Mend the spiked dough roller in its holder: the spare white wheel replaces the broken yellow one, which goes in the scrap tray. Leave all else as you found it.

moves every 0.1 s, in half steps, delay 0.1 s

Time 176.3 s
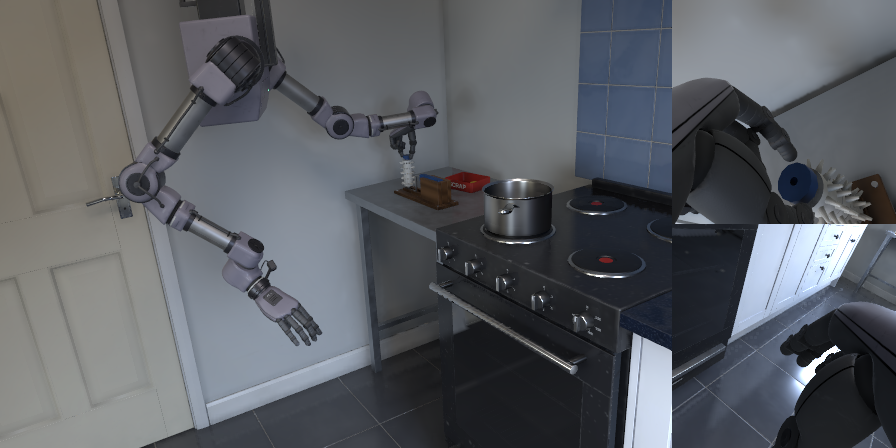C519 R456682564531595510567485427096t515488623i526605624m505606625r484606622l460602603e374575570 L552620764500600500563500423022t515479624i523428625m505456574r489460566l473462559e492576714

Lt500496500i500505500
L498500498
Li500505500
Lt500497500i500505500
Lt500497500i500505500
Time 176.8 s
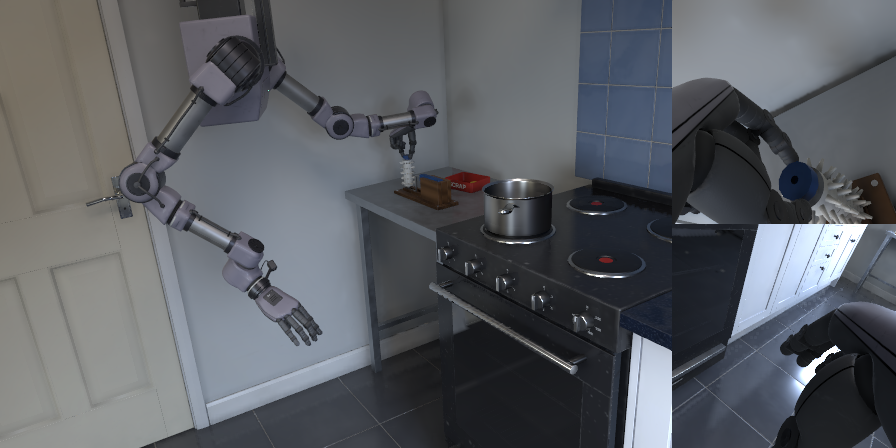C519 R456682564531595510567485427096t515488623i526605624m505606625r484606622l460602603e374575570 L552620763500600500563500423015t515476624i522434626m505456574r489460566l473462559e492576713

Lt500493499i499507498m500500499r500500499l500500499
Lt501484496i499515494m500500497r500500497l500500497
Lt502477493i498522491
Lt503478493m500500497r500500497l500500498
Lt504477493i498522491m500500497r500500497l500500498
Lm500500497l500500498
L500500500500504500500i498523491m500500497r500500497l500500498
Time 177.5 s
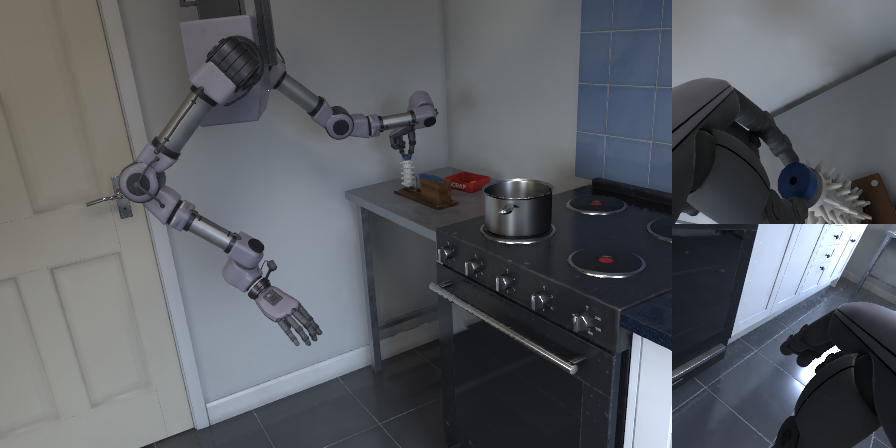C519 R456682564531595510567485427096t515488623i526605624m505606625r484606622l460602603e374575570 L552620763500600500563500423012t514473624i522436625m505456569r489460561l473462556e492576713

L500500500500528500500
L500500502500554500500m500500497r500499497l500499498
L498502502500568500500
L498500502500570500500m500500497r500499498l500499498
L500500502500564500500
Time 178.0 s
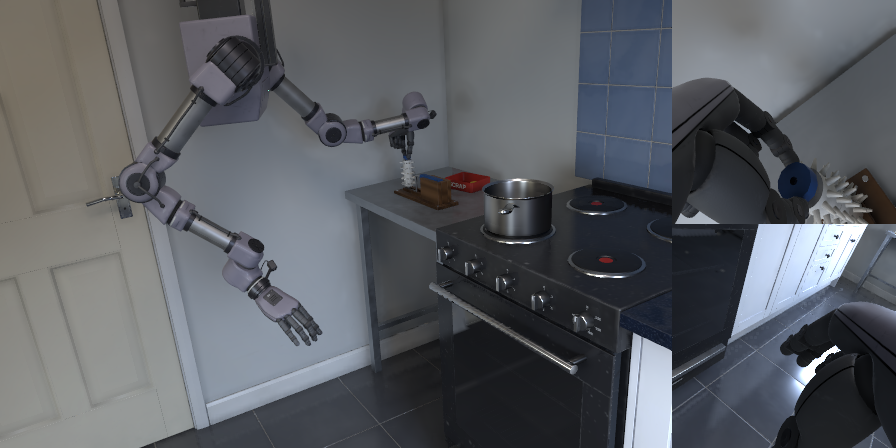C519 R456682564531595510567485427096t515488623i526605624m505606625r484606622l460602603e374575570 L552620764499600500529500404012t514473624i522437625m505456565r488459557l473461553e481585715

L500500502500558500500
L500500502498554500500i498522491m500499499r500499499l500499499
L500500502498552500500
L500500502500554498500
L500500502500554498500
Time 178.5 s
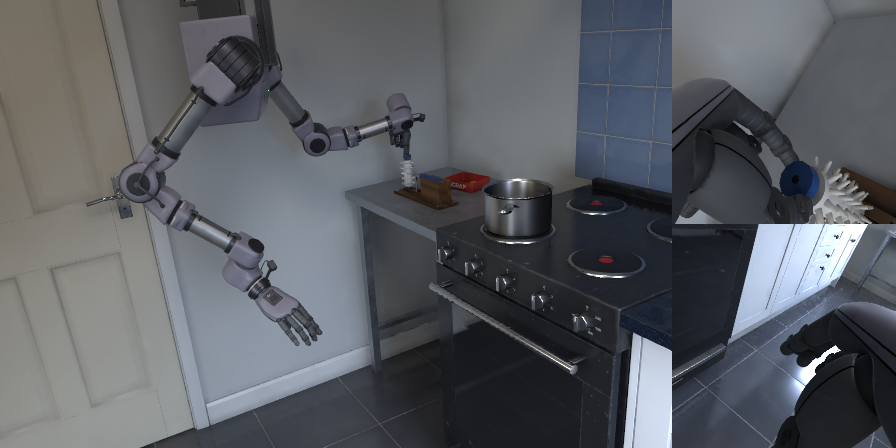C519 R456682564531595510567485427096t515488623i526605624m505606625r484606622l460602603e374575570 L552620764499600500479500402012t518473624i522437625m505455563r488458556l472460551e468590720

L500500502500554500500
L502500500500550500500t497477493r500499500
L502500500500534498500
hold
hold
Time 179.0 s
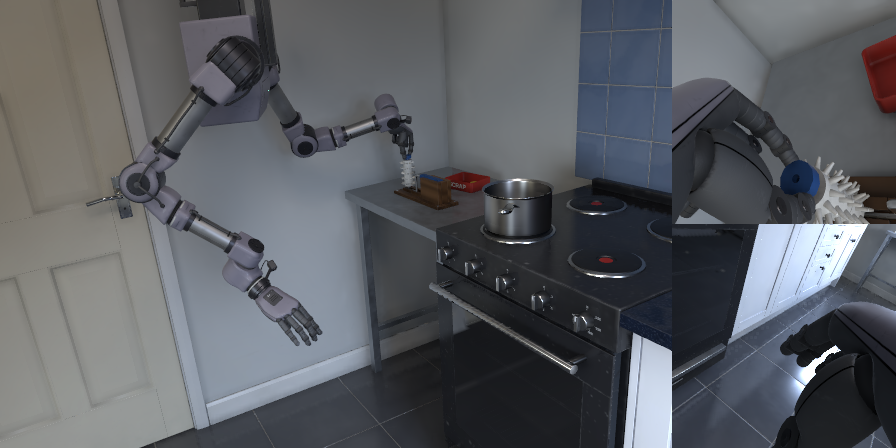C519 R456682564531595510567485427096t515488623i526605624m505606625r484606622l460602603e374575570 L552620765500600500444500417012t519473624i522436625m505455563r488457556l472460551e460590726

hold
Lt498488497i499512496
L500500500498500500500t501500500i500500501
Li500499500
L500502500500502500500t500501500
Li500500499
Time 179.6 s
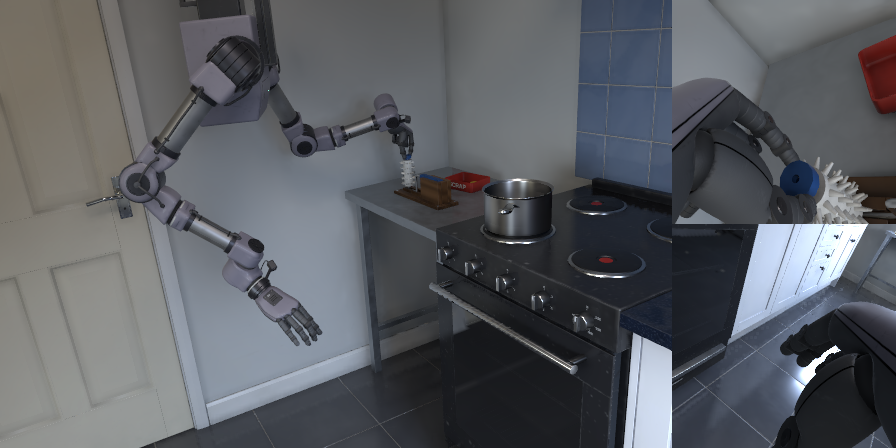C519 R456682564531595510567485427096t515488623i526605624m505606625r484606622l460602603e374575570 L552620765500600499445500417015t520475625i522434626m505455563r488457556l472460551e460590727

L498498500t499501500i500499500
L498478498t499505500i500495500m500500501
L498460498t498508500i501491500m500501505r500502504l500501504
L491450491496498496500t497510500i501489500m500500506r500501505l501502505
L478452480491494491500t497510500i501489500m500500506r500501505l501502506
